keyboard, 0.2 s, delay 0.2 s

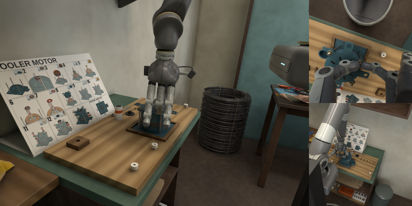R 38 259 646, 0 100 0, -16 0 -99, 3, tips 0 -14 158, 30 115 166, 0 12 160, -30 109 169. Camera 379, 2 34 94, 100 -6 0

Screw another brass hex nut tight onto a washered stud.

> r1 s1 i3 e7 j2 x3 thumb 0 1 -1 index 0 -4 3 middle 0 -2 -2 ring 0 -4 3
